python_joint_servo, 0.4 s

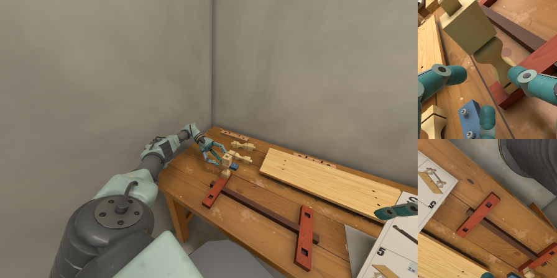R joints 112 35 -74 120 -107 132 112, 352 -135 326, 0 0 -100, -37 93 0, 142, tips 0 -82 147, 71 41 147, -71 41 147. L joints 54 53 -50 40 -91 130 113, 501 385 89, 0 -94 -34, -100 2 -7, 48, tips 0 32 147, 28 -16 147, -28 -16 147. Torso joints 330. Base. Head 45 35. Camera 88 64 582, 58 58 -57, 70 -71 0
right.servo_j([1.952, 0.613, -1.284, 2.098, -1.876, 2.303, 1.953])
right.gripper.move(0.142)
right.move_thumb(0.000, -0.082, 0.147)
right.move_index(0.071, 0.041, 0.147)
right.move_middle(-0.071, 0.041, 0.147)
left.servo_j([0.950, 0.919, -0.880, 0.698, -1.588, 2.262, 1.979])
left.gripper.move(0.048)
left.move_thumb(0.000, 0.032, 0.147)
left.move_index(0.028, -0.016, 0.147)
left.move_middle(-0.028, -0.016, 0.147)
torso.move(0.330)
base.move(0.000, 0.000, 0.000)
head.move(0.778, 0.605)

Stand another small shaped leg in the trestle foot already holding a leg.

right.servo_j([1.952, 0.612, -1.283, 2.099, -1.875, 2.303, 1.954])
left.servo_j([1.196, 0.886, -1.068, 0.715, -1.837, 2.234, 1.596])
left.move_middle(-0.029, -0.016, 0.146)
base.move(0.000, 0.000, 0.001)
